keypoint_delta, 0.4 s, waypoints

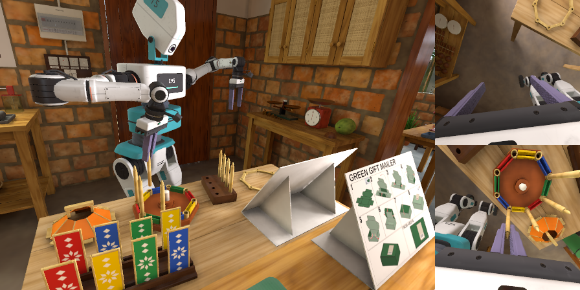R -252 350 766, -22 97 8, -33 1 -94, 12. L 124 238 1358, 0 100 0, -44 0 -90, 128. Base. Camera 538, 2 35 94, 100 -6 0

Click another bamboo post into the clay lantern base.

R498507498494501487503500511 L500500500500500500500500500 B500500500
